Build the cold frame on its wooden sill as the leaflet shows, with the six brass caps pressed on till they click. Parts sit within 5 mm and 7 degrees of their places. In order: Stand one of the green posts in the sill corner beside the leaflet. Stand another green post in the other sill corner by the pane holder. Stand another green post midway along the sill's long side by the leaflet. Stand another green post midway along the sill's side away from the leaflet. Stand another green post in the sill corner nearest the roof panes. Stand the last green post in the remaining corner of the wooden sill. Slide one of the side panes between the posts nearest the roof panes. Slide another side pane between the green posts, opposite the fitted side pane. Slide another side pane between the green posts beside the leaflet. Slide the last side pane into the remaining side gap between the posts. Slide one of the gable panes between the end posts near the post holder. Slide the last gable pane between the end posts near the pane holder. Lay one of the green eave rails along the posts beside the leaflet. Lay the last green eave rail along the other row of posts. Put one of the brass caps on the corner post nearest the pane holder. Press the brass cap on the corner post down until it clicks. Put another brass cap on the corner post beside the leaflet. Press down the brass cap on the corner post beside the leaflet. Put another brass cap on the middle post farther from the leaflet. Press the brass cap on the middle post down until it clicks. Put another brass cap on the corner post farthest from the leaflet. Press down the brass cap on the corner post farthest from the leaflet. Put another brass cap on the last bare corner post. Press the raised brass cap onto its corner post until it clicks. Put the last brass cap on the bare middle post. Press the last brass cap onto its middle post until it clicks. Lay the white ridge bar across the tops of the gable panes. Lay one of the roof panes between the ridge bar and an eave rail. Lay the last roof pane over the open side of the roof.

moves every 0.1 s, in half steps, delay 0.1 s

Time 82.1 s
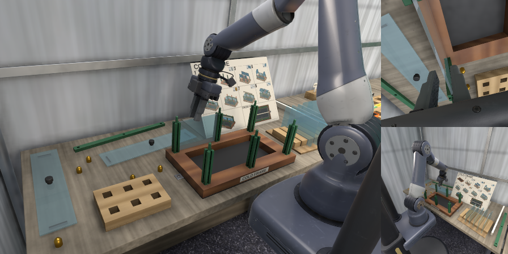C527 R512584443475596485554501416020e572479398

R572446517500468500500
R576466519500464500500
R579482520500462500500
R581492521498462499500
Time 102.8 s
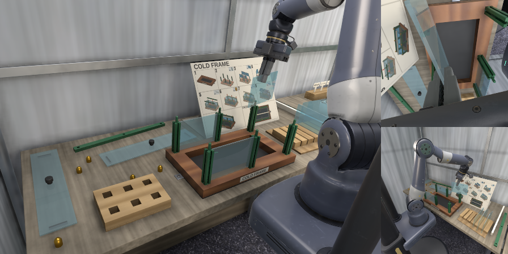C527 R565560467477596482562500421003e589476398

R421482487500522500500
R429494486499510502500
R449508490
R476518494
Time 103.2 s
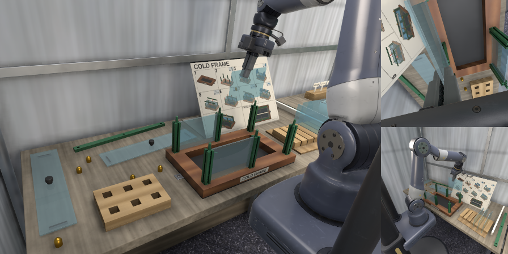C527 R549557465474596485551500414003e586476397

R492514498
hold
R503500499
hold
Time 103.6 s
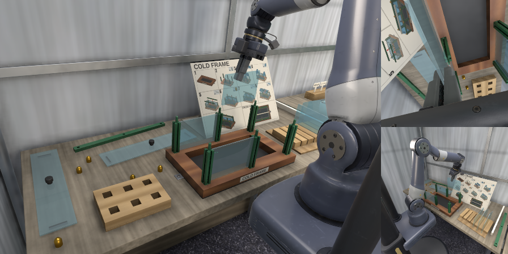C527 R547560465474595485551500414003e585476397

hold
hold
hold
R502498496
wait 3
R502504501
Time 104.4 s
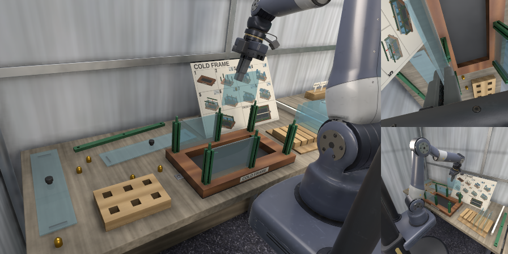C527 R547560464474595485551500414003e585476397

R502512501
R500518500
R500522500
R501526498
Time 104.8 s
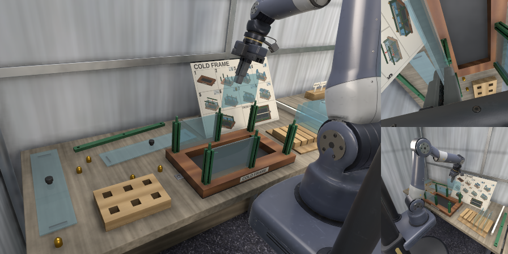C527 R547564464474595485551500414003e585477399

R503524499
R502518501503502499500
R502512501
R501506498500500500500
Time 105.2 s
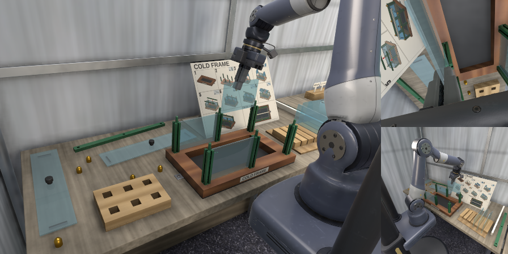C527 R547568465474596486550501413003e585477400

hold
hold
hold
R501514498
R501532498
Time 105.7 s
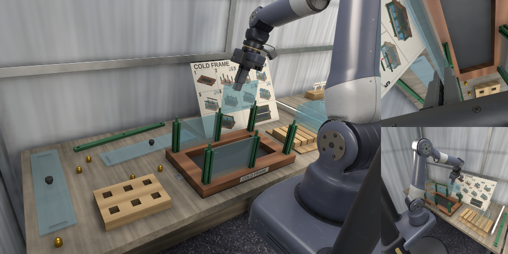C527 R547570464474596486550501414003e584477400

R500552500
R502568501
R503574499
R503570499
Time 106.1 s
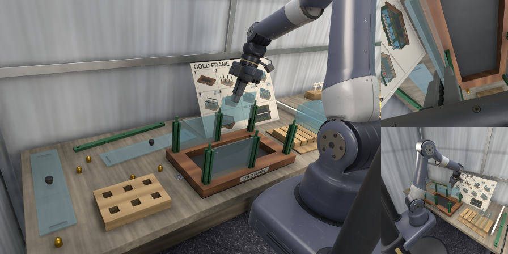C527 R547584465474595485550500414003e582480407

R501556498
R500540500
R501524498
R501512498
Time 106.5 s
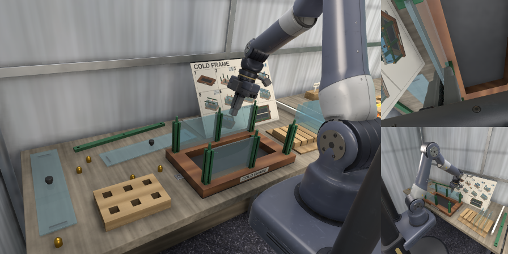C527 R547594464474596485550500414003e581483412

hold
hold
R502500501500500500517
hold
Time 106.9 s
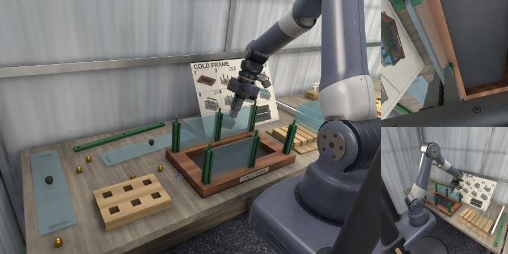C527 R547594465474596485551500414009e581483412

R501500498
hold
R501498498
R500490500
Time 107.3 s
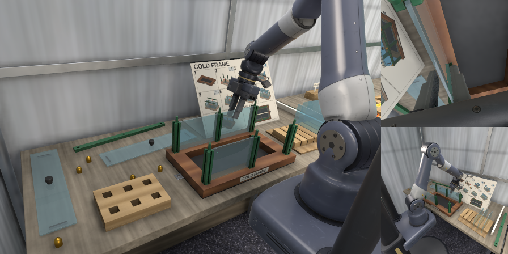C527 R547594464474596485551500414020e581483412

R503478499
R506460501500498500500
R513444500500492500500
R529436504500482500500
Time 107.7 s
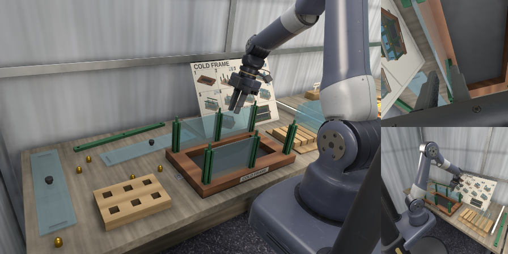C527 R548586465475596485553500415020e582481408

R546434508500472500500
R554450508500466500500
R559468508500464500500
R561480509500464500500
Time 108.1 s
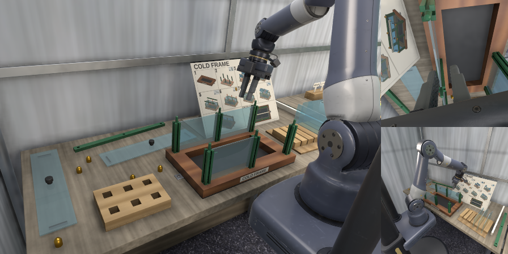C527 R559575466479596480571501430020e586479406

R562488511500464500500
R563494510498464499500
R563498510499464497500
R562500511501464498500
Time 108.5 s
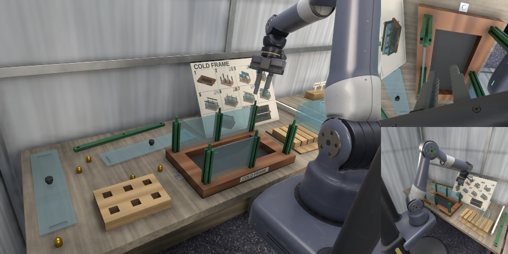C527 R573574469486596474588500452020e589480409

R563502512500464500500
R564506510500464500500
R562506511500464500500
R562506511501464498500
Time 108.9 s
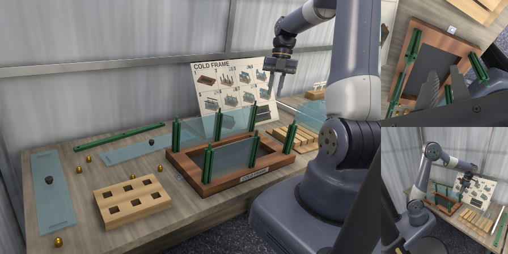C527 R586575471493596471597500477020e592482412

R564506510501464498500
R564504510500464500500
R562506511500464500500
R562506511501464498500
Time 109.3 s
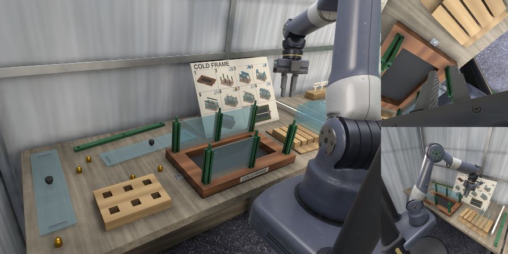C527 R600576474501596471600500505020e596484415

R562506511501464498500
R565506513500464500500
R569508515500464500500
R579510516500466500500
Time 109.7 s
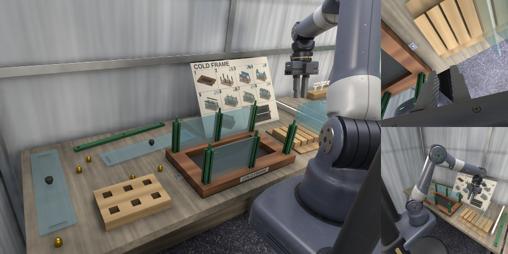C527 R615578477509596472595500532020e599485418

R589512519501472498500
R586514517501484498500
R573514515
R551516510500498500500
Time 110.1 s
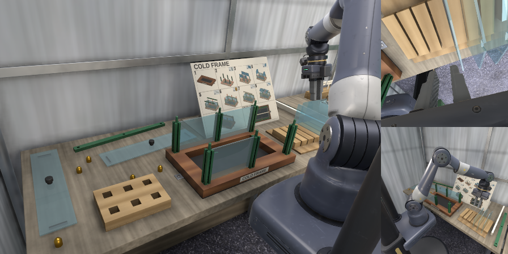C527 R633581481513596474590500544020e606489422

R531514505
R513508502
hold
hold
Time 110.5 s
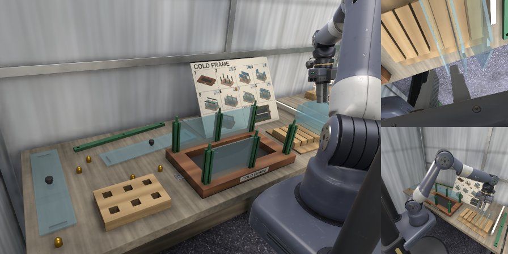C527 R637583482513596474589500545020e608491424

hold
hold
hold
R499498497
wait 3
R499510497
R500526496
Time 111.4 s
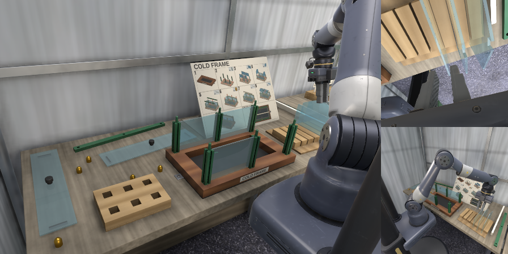C527 R636584481513596474590500545020e608491424

R499544497
R501556498
R501554498
R501544498
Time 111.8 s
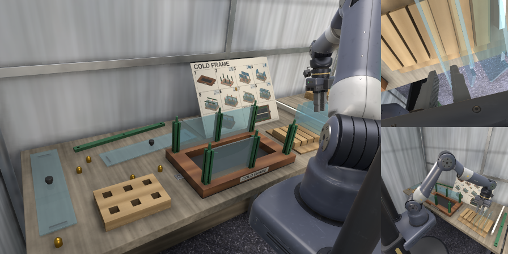C527 R637595481513596473590500545020e609494428

R498532499
R498524499
hold
R501502498
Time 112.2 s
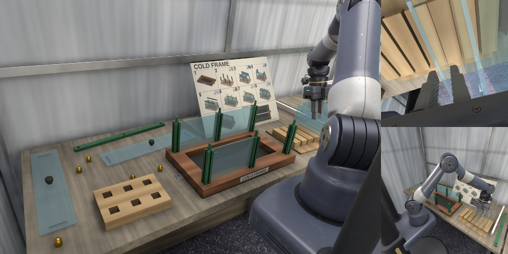C527 R636600481513596474590500545020e610496430

R501498498502500501480
hold
hold
hold
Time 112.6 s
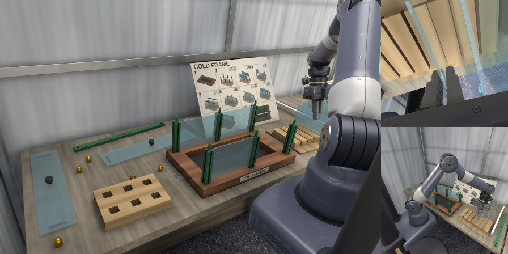C527 R637600481513596474590500545004e610496430

hold
hold
R498490499
R498476499
R501460498
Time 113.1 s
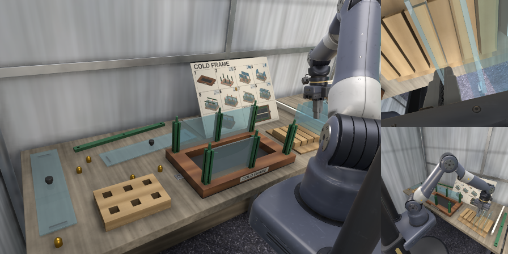C527 R636598481513596474589500545003e610495429

R499446497
R495430493500506500500
R487418486500512500500
R475420478500522500500
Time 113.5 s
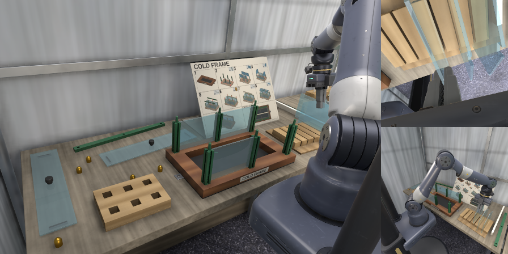C527 R635583480512596474591500541003e608490423

R465426471500530500500
R462438465498534499500
R458450463500536500500
R457462462500536500500
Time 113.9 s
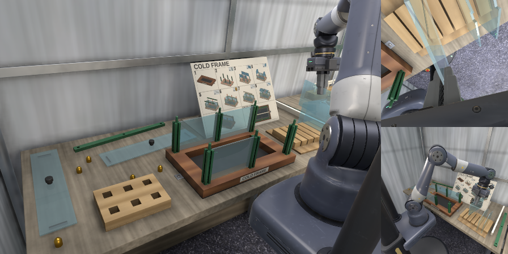C527 R627570473506596472598499517003e604483414

R455464461500536500500
R455468461499536502500
R454472458499536502500
R450476457500536500500
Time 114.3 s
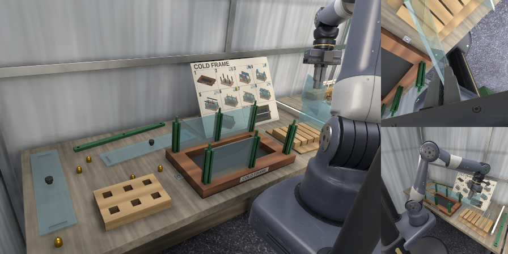C527 R617563465497596471599500490003e601479404

R449478458500536500500
R451480459500536500500
R450480457499536502500
R450480457499536502500
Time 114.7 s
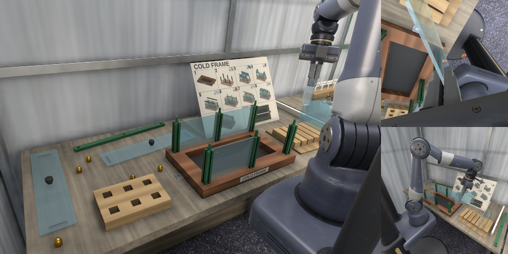C527 R606559456490596473593500463003e598475393

R451480459500536500500
R451480459500536500500
R451480459502536501500
R451480459502536501500
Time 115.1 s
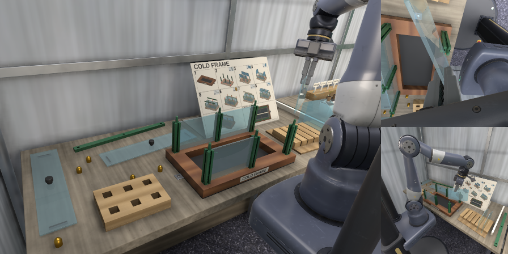C527 R595555447483596478579500439003e595473380

R449480458500536500500
R449482456499536502500
R445486454499534502500
R436492445500530500500
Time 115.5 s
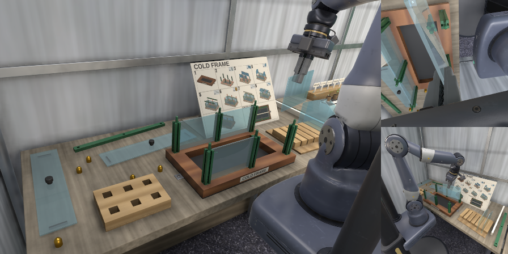C527 R583551437477596483560500420003e594472366

R430502439500524500500
R441522448499514502500
R460540464499504502500
R480540483
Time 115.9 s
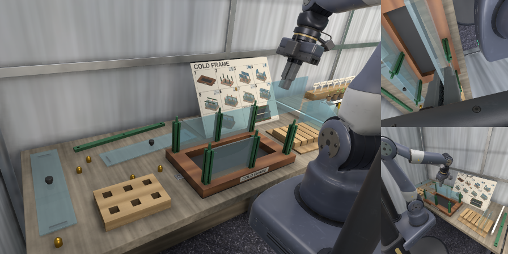C527 R571556426475596486550501414003e596473355

R492530494
R498514499
R500504500
hold
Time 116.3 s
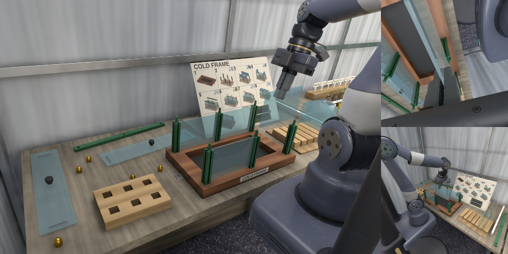C527 R569560425475596486551501414003e596473356

hold
hold
hold
R503500504
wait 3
R500504500
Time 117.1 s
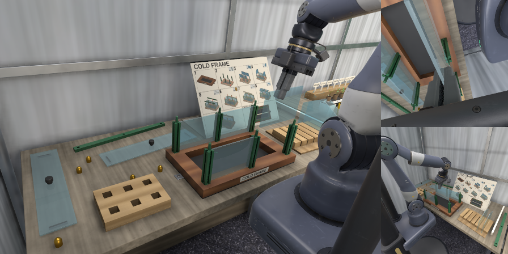C527 R570560425475596486551501414003e596473356

R500512500
R500518500
R500524500
R500526500
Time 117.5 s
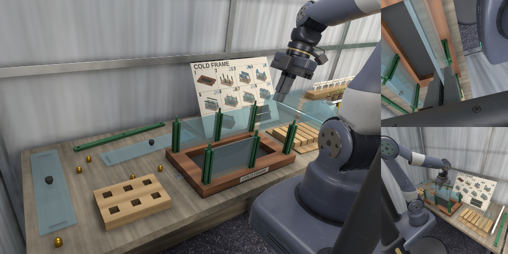C527 R569564425475596486551500414003e596473358

R502524501
R502518501
R500514500
hold
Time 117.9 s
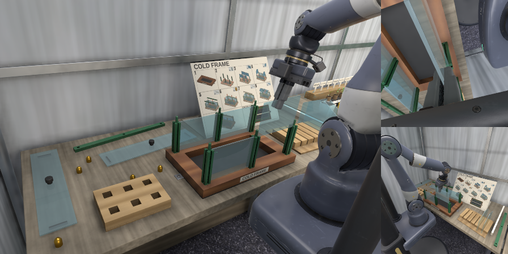C527 R569569425475596486551501414003e595473361

hold
hold
R502514501
R502534501
R502554501
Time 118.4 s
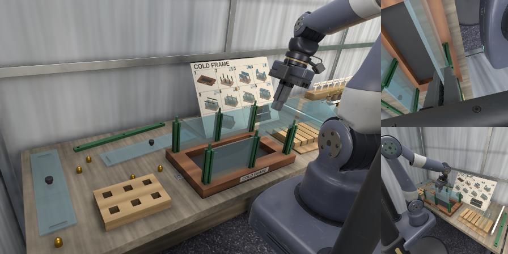C527 R569571425475596486551501414003e595472363

R500568500
R500574500
R502570501
R502556501
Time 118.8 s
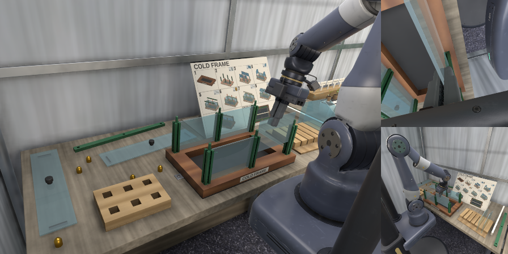C527 R569586425475596486551500414003e593472375

R502540501
R500524500
R500514500
hold
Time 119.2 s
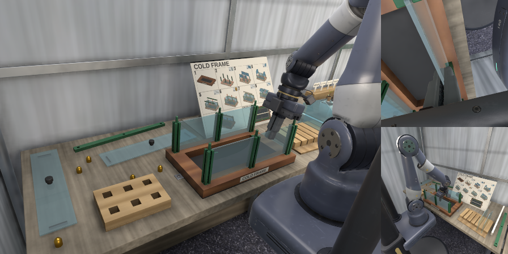C527 R569594426475596486551500414003e592473382

hold
R500502500500500500517
hold
hold
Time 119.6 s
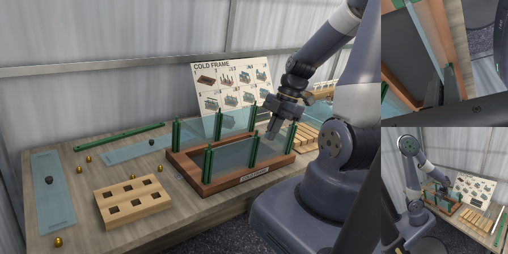C527 R569595426475596486551501414011e592473382

hold
R501498498
R500490500
R502478501
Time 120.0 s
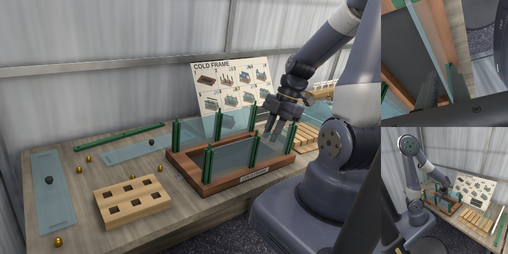C527 R569594425475596486551501414020e592473381

R508460506500498500500
R518448514500494500500
R536446527500482500500
R552450540500472500500
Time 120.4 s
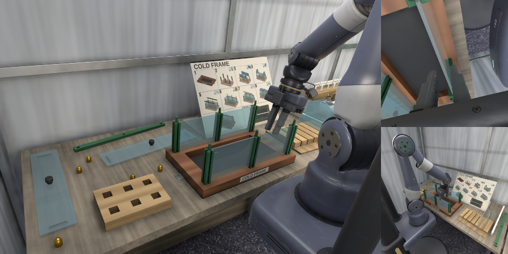C527 R572585428476596485554501416020e593472375

R557464543500466500500
R552478538498464499500
R550486539498464499500
R552488540500464500500
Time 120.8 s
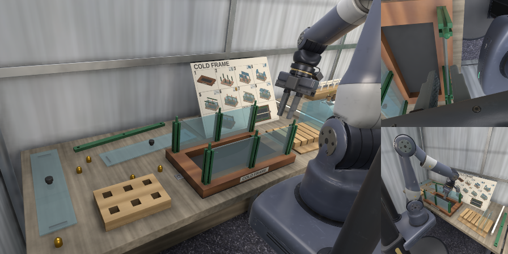C527 R584578436480596479574500432020e594473382

R551492540500464500500
R551494537501464498500
R552496540501464498500
R552496540500464500500
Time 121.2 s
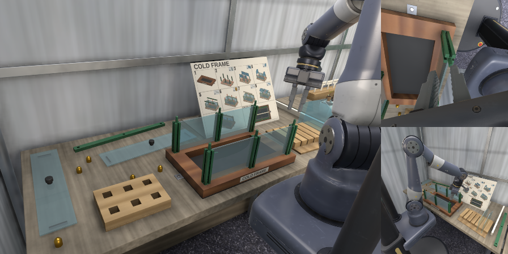C527 R595576445487596474589500455020e596474391

R551496540500464500500
R552496538500464500500
R552496540500464500500
R550496539501464498500
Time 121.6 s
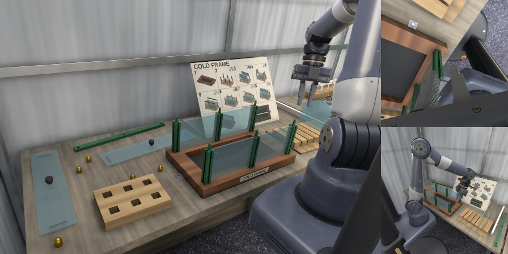C527 R607575454494596471598501481020e599477400

R552494540501464498500
R552494540501464498500
R552496540500464500500
R552498540500464500500
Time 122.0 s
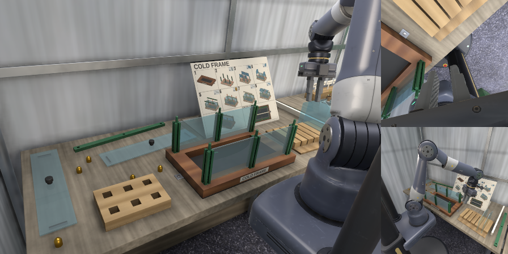C527 R618574463503596471600500509020e601480407

R553498541501464498500
R556498544501464498500
R566500552500468500500
R574506558500474500500
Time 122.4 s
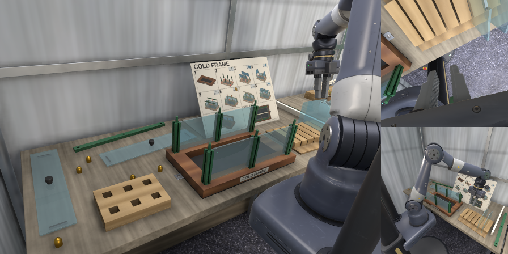C527 R630574472510596473594500535020e605485415

R568514555501484498500
R555522546
R535526529
R518524514
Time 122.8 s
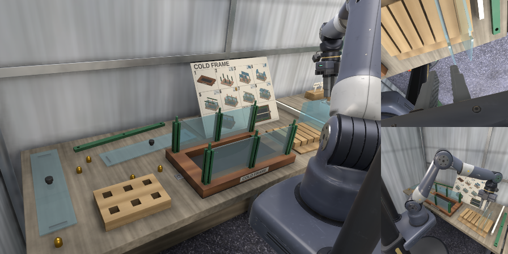C527 R644578483513596474590500544020e611492425

R505512503
hold
R499500497
hold
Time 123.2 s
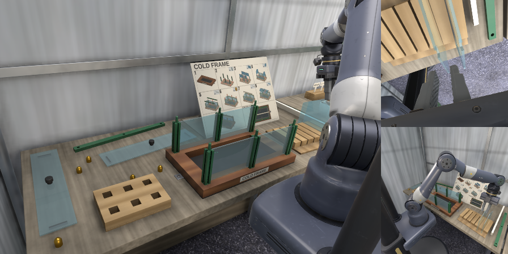C527 R645580485513596474590499544020e612493426

hold
hold
R499498497
hold
R499498497
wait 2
R499514497
R499528497500498500500
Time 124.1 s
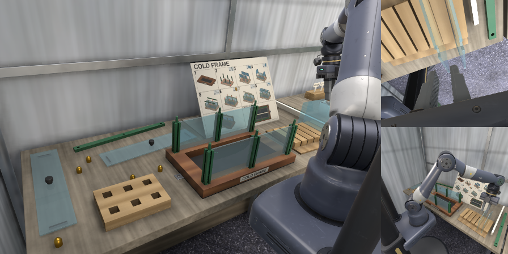C527 R645580484514596474590499544020e612493426

R498542499
R498548499
R499540497
R499528497
